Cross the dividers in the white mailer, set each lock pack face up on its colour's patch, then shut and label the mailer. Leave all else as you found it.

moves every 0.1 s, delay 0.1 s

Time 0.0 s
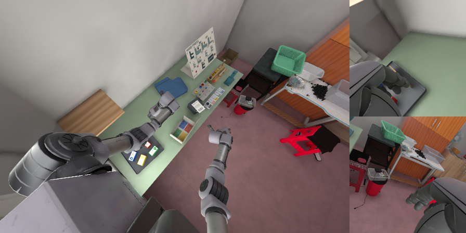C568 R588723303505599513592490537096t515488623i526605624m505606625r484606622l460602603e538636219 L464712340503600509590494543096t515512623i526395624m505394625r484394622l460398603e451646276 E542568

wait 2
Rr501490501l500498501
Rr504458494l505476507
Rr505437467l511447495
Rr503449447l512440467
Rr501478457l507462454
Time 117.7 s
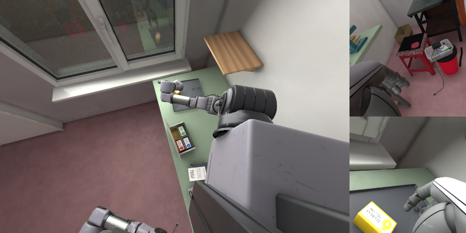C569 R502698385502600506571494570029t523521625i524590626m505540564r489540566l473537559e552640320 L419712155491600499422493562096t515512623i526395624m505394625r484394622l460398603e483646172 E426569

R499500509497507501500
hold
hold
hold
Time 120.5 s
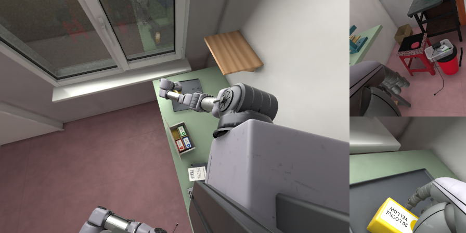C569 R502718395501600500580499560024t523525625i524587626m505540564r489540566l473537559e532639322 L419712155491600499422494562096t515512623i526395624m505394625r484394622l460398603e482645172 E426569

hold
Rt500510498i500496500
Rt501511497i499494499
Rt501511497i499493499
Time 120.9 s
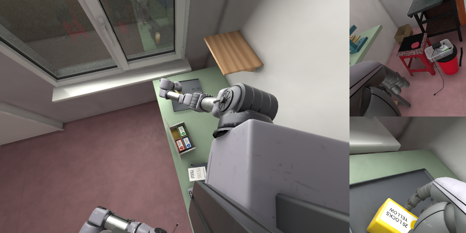C569 R502718395501600500580499560017t522531625i524587626m505540564r489540566l473537559e532639322 L419712155491600499422494562096t515512623i526395624m505394625r484394622l460398603e482645172 E426569

Ri499491500
Rt502510497i499489500
hold
hold
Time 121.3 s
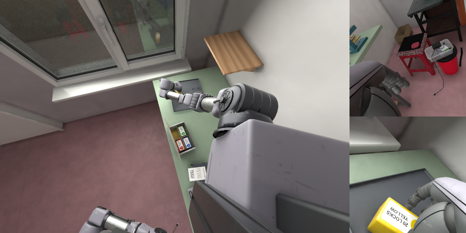C569 R502718395501600500580499560016t523532625i524588625m505540564r489540566l473537559e532639322 L419712155491600499422494562096t515512623i526395624m505394625r484394622l460398603e482645172 E426569

R500490500
R500480500
R500471501
R500466499500498500500
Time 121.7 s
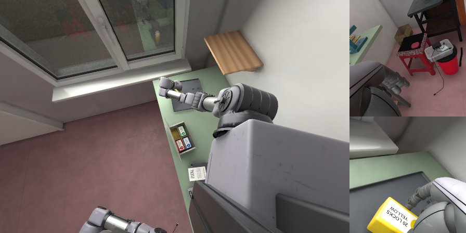C569 R502713395501600500580499560016t523532625i524588625m505540564r489540566l473537559e536639323 L419712155491600499422494562096t515512623i526395624m505394625r484394622l460398603e482645172 E426569

R500466492502492499500
R500472483503485498500
R501484472505478498500
R501495466506472499500
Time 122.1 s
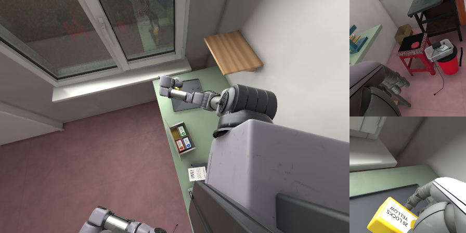C569 R502699390502600504569495572016t523532625i524588625m505540564r489540566l473537559e548639323 L419712155491600499422494562096t515512623i526395624m505394625r484394622l460398603e482645172 E426569

R501500463506469499500
R501501463506468500500
R501500463506468500500
R502500464505468500500
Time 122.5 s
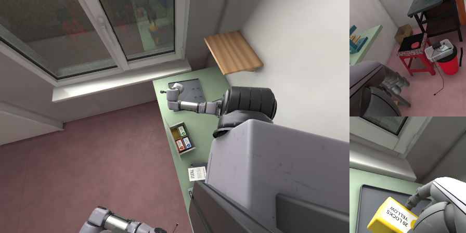C569 R503699375499599514532487594016t523532625i524588625m505540564r489540566l473537559e567641312 L419712155491600499422494562096t515512623i526395624m505394625r484394622l460398603e482645172 E426569

R501500463504468500500
R501501464503468500500
R501501464502468499500
R502501463502468498500
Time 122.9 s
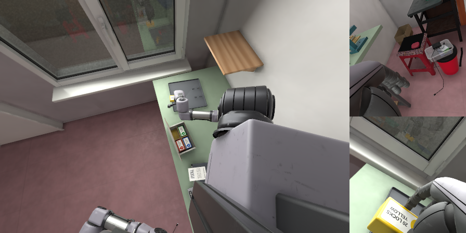C569 R503699358492598518480481596016t523532625i524588625m505540564r489540566l473537559e587636300 L419712155491600499422494562096t515512623i526395624m505394625r484394622l460398603e482645172 E426569

R501501463502467498500
R501501463502467498500
R501500464502468499500
R501500463501468499500
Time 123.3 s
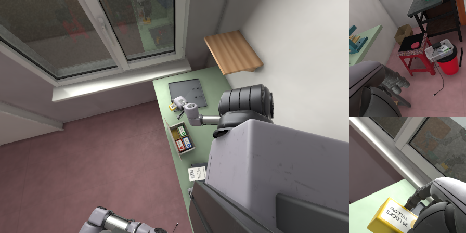C569 R503698343488598517438479576016t523532625i524588625m505540564r489540566l473537559e598630294 L419712155491600499422494562096t515512623i526395624m505394625r484394622l460398603e482645172 E426569

R501501463500467499500
R501501465500468500500
R501500468500470500500
R502500470499472500500
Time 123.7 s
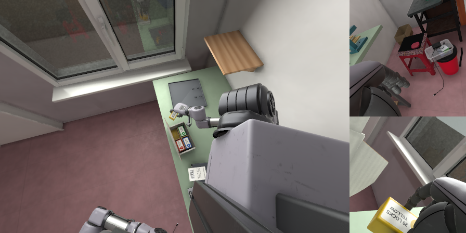C569 R503698329483598513413479545016t523532625i524588625m505540564r489540566l473537559e604625293 L419712155491600499422494562096t515512623i526395624m505394625r484394622l460398603e482645172 E426569

R501500471499473501500
R501500472499474501500
R500500471498472500500
R500501469497470499500
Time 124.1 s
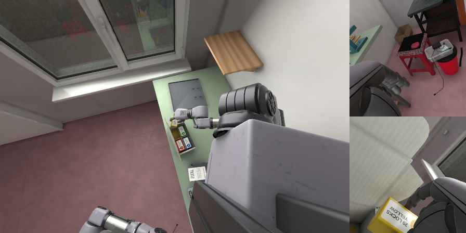C569 R504698316479598505403479508016t523532625i524588625m505540564r489540566l473537559e607622292 L419712155491600499422494562096t515512623i526395624m505394625r484394622l460398603e482645172 E426569

R500500470497471499500
R500500473497475499500
R500500481498482499500
R499500491498491500500
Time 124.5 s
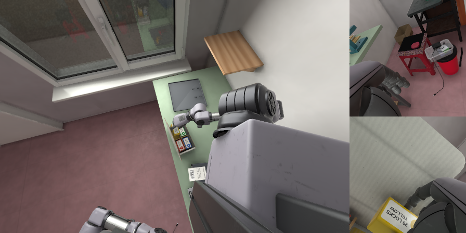C569 R504698303481598494407480469016t523532625i524588625m505540564r489540566l473537559e606620302 L419712155491600499422494562096t515512623i526395624m505394625r484394622l460398603e482645172 E426569

hold
hold
hold
R501508500500499501500
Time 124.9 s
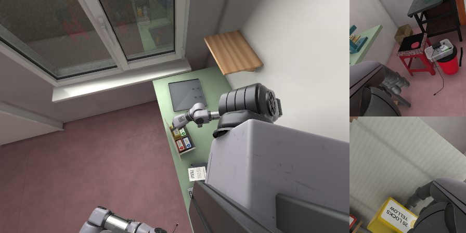C569 R503698302480598492408479467016t523532625i524588625m505540564r489540566l473537559e605619303 L419712155491600499422494562096t515512623i526395624m505394625r484394622l460398603e482645172 E426569

R501515500499498504500
R499519499498499505500
R498518500499500504500
R498517499499500502500
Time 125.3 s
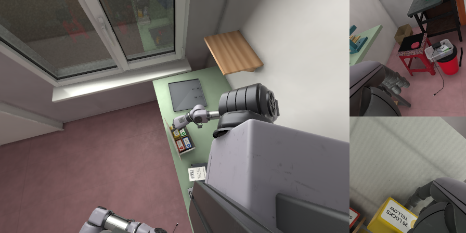C569 R503704302476597490410474466016t523532625i524588625m505540564r489540566l473537559e604621303 L419712155491600499422494562096t515512623i526395624m505394625r484394622l460398603e482645172 E426569

R499515499
R500513500
R500511500501500499500
R500508500501500497500
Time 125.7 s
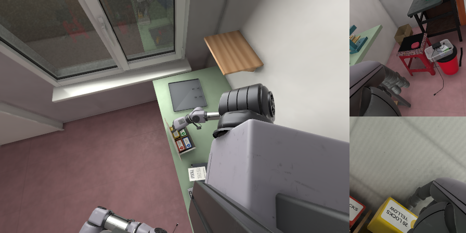C569 R503711302475596490410473466016t523532625i524588625m505540564r489540566l473537559e601625301 L419712155491600499422494562096t515512623i526395624m505394625r484394622l460398603e482645172 E426569

R501504500502500495500
R501502500502500494500
R500501500502500494500
R499501500502500495500
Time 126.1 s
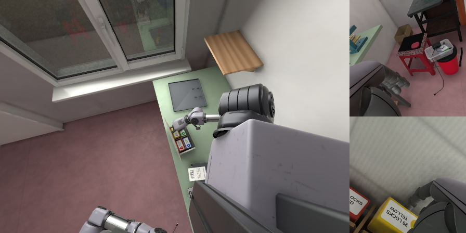C569 R503713302483598493408481466016t523532625i524588625m505540564r489540566l473537559e599628297 L419712155491600499422494562096t515512623i526395624m505394625r484394622l460398603e482645172 E426569

R500501500503500495500
R501502500503500495500
R500502499502500495500
R500501499502500495500
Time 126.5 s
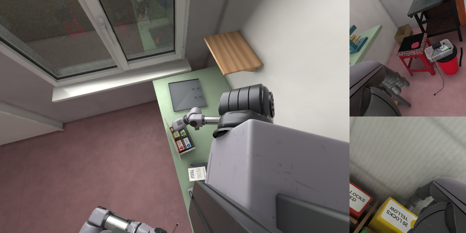C569 R504714302490599496407489465016t523532625i524588625m505540564r489540566l473537559e598630293 L419712155491600499422494562096t515512623i526395624m505394625r484394622l460398603e482645172 E426569

R500501499502500496500
R500501499502500496500
R500502499502500495500
hold
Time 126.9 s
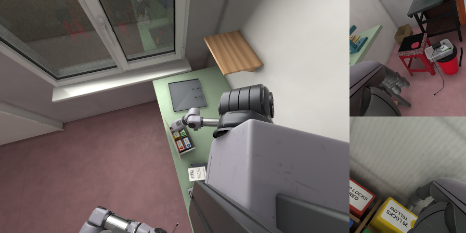C569 R504714302496600499407496465016t523532625i524588625m505540564r489540566l473537559e596632289 L419712155491600499422494562096t515512623i526395624m505394625r484394622l460398603e482645172 E426569

hold
hold
hold
Rt500492500i500502500
Rt500487499i500503500
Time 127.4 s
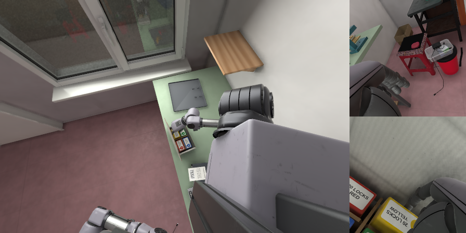C569 R504714302497600499406497465016t523532625i524588625m505540564r489540566l473537559e596632289 L419712155491600499422494562096t515512623i526395624m505394625r484394622l460398603e482645172 E426569

Rt501487499i500504500
Rt500488499i500502500
Rt500497500
Rt499501501i500499500
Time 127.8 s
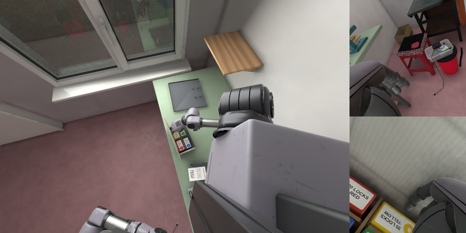C569 R504714302497600499406497465033t524517624i524590625m505540564r489540566l473537559e596632289 L419712155491600499422494562096t515512623i526395624m505394625r484394622l460398603e482645172 E426569

Rt499504501
Ri500498499
Ri500499500
hold
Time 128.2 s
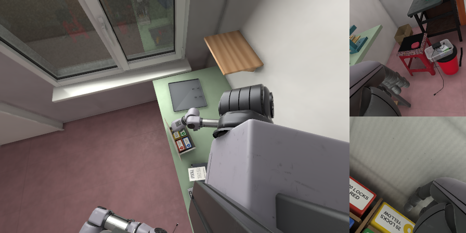C569 R504714302497600499406497465028t523520625i524588625m505540564r489540566l473537559e596632289 L419712155491600499422494562096t515512623i526395624m505394625r484394622l460398603e482645172 E426569

Ri500502501
Ri500501500
R500499500
R500493500
R500485500
R500476500
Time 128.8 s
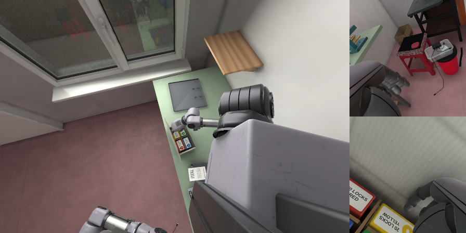C569 R504711302497600500406497465029t523521625i524589625m505540564r489540566l473537559e597631290 L419712155491600499422494562096t515512623i526395624m505394625r484394622l460398603e482645172 E426569

R502470501
R510465504
R518465508
R522472509
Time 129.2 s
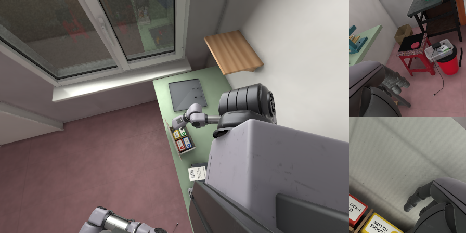C569 R508697303497600500406497465029t523521625i524589625m505540564r489540566l473537559e605621300 L419712155491600499422494562096t515512623i526395624m505394625r484394622l460398603e482645172 E426569

R520482508
R513491504
hold
hold
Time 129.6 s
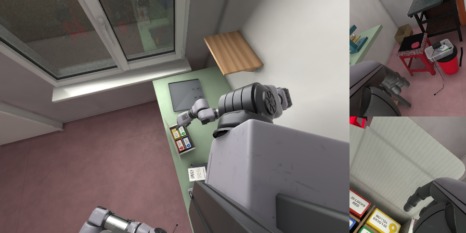C569 R513692305497600499406497465029t523521625i524589625m505540564r489540566l473537559e610610310 L419712155491600499422494562096t515512623i526395624m505394625r484394622l460398603e482645172 E426569

hold
hold
Rt499497501i500502501
Rt497487501i501508501m500501503
Rt494476500i501512500m500502507
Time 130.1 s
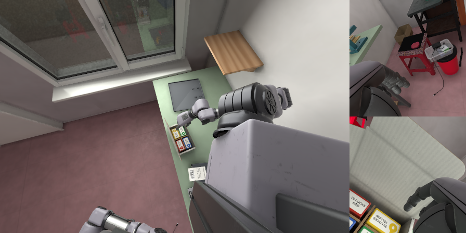C569 R513692305497600499406497465035t522517626i525593626m505541565r489540566l473537559e610610310 L419712155491600499422494562096t515512623i526395624m505394625r484394622l460398603e482645172 E426569

Rt493472498i501512499m500501507
Rt495479497m500501506
Rm500502504
hold
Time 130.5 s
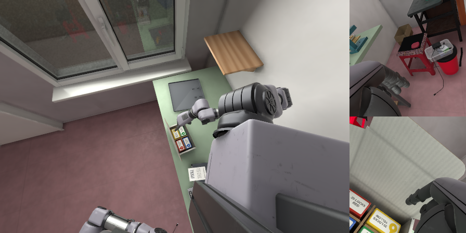C569 R513692305497600499406497465068t515490624i526603625m505542572r489540566l473537559e610610310 L419712155491600499422494562096t515512623i526395624m505394625r484394622l460398603e482645172 E426569

hold
hold
Lm500507500r500502500
Lm500533494r502520501l502508504
Lm500555473r504552487l508536505
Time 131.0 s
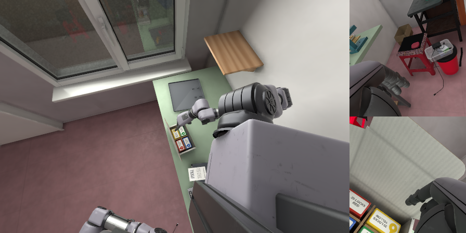C569 R513692305497600499406497465070t515488623i526603625m505544574r489540566l473537559e610610310 L419712155491600499422494562096t515512623i526395624m505398625r484395622l460398603e482645172 E426569

Li500501500m500551457r505562457l512560485
Lm500528461r503542447l510553458
Lr500514460l505527455
Lm500503492
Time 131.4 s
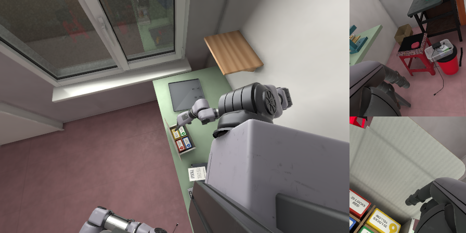C569 R513692305497600499406497465070t515488623i526603625m505544574r489540566l473537559e610610310 L419712155491600499422494562071t515512623i526396625m505456582r489460576l473463578e482645172 E426569

Lm500500494r500500495l500499490
R499500502t500501500i500499500 L500500500500501500500t500499500i499506501r500500498l500499496
R495500510499500501500t500505501i500495500 L503499501499508500500t500495501i499509501
R491500521t500508501i499493500 L507498503498517499500t500492501i499511501l500500499
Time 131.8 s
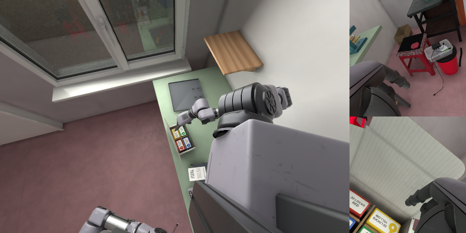C569 R512692307497600499406497465066t515490623i525598627m505544574r489540566l473537559e609610313 L419711155491600499425494566067t515510623i525401625m505456574r489460566l473462560e484646173 E426569

R486499533498500501500t500510501i500493499 L511497505498526499500t500490501i499511500
R482499539498500502500t500510500 L512496505497531499500t500490500i499511500
R478499541498500502500t500510500i500494499 L513495505496532499500t500489500i499511500
R475499540497500502500t500511500i500493500 L514495506496533499500t500489500i499510500
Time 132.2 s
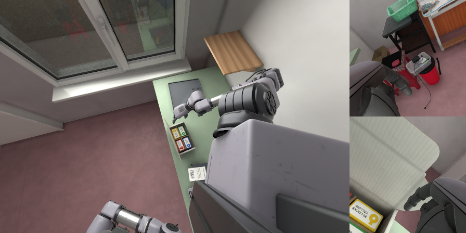C569 R505692322495600496407494465049t515502624i524590626m505544574r489540566l473537559e598602335 L424710157492600498458498591047t515498624i524415626m505456574r489460566l473463560e498650175 E426569

R471499536497500503500t500511500i499490500 L514495505497533500500t500489500i500505500
R468499534498500503500t500511500i499490500 L514495505497532501500t500490500i500505500
R464498529497500503500t500503500i500497500 L516495505496533501500t500491500i499510499m500500499r500500499l500500499
R461497523497500503500t500511499i499489499m500500498r500500498l500500499 L515494507496533502500t500502500i500501500m500501500r500499500
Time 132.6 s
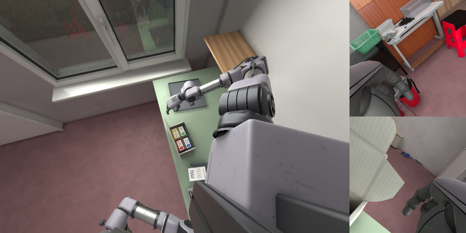C569 R494692335491599492407489465033t515514624i523580626m505544574r489540566l473537559e588601343 L430708159491600497499502600032t515486624i523422626m505456574r489460566l473463560e512651176 E426569

R457496513497500503500t500499500i500498500m500500501r500500501l500500501 L516494507497533502500t500501500i500499500
R455495504497500503500t500501500i500498500m500500501r500500501l500500501 L517493506497532503500t500497500i500502500
R454495495497500503500m500500501r500500501l500500501 L518493507497532503500t500497500i500499500l500500501
R456495489497500502500 L519493509497533503500i500499500m500499500r500501500
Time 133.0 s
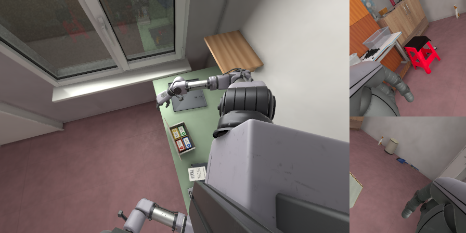C569 R473689339487598487408483465029t515516624i523576626m505544575r489540566l473537560e575620337 L437704162487599497550509586027t515484624i523426625m505457574r489459566l473463559e537648175 E426569

R458494481498500502500 L520492510498533504500
R462492476498500502500 L520491510499532505500
R467489470497500503500 L522490511499533505500
R473487466497500503500 L523489512500534505500
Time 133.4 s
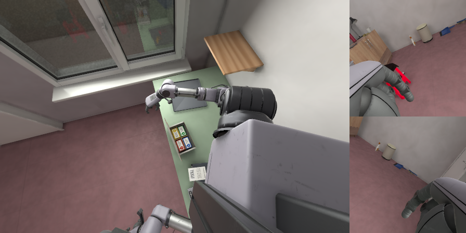C569 R458687331484597483408479466029t515516624i523576626m505544574r489540566l473537560e565632328 L444701166481598501580515558029t515484624i523424625m505456574r489460566l473463560e551642171 E426569

R484484461497500503500 L524488513501534505500
R494482459497500503500 L523488513501532505500
R504480459497500503500 L525487515501533505500
R511480460497499503500 L525486515502533505500
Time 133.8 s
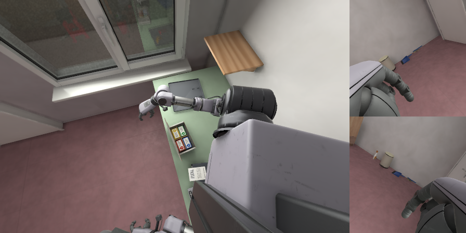C569 R452680315480596479409474467029t515516624i523576626m505544574r489540566l473537560e560641316 L454695172477597510597522513029t515484624i523424625m505456574r489460566l473463560e565633164 E426569

R518481462497499503500 L525486516503533504500
R521482463496500503500 L525486517503533504500
R524482465497500502500 L527484519504533504500
R525483468497499502500 L527484519505532503500
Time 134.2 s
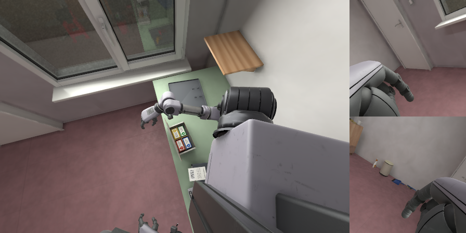C569 R459671299476594475411469468029t515516624i523576626m505544574r489540566l473537560e569643305 L465689179477595522590529469029t515484624i523424625m505456574r489460566l473463560e572624150 E426569

R521486475 L522486517505528502500
R515490483498500501500 L516490513504521501500
R507495491 L509495508503512500500
R503499497
